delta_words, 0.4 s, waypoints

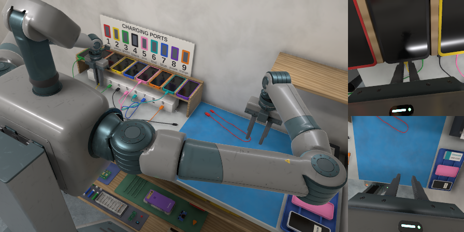R 356 741 693, 0 100 0, 88 0 -48, 40. L -371 956 1274, 0 100 -1, 88 0 -48, 15. Base. Camera 1839, 4 68 73, 100 -6 0

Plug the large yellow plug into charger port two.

R right 0 L right 7 up 2 away 11 tipaway 0 close 15 B500500500
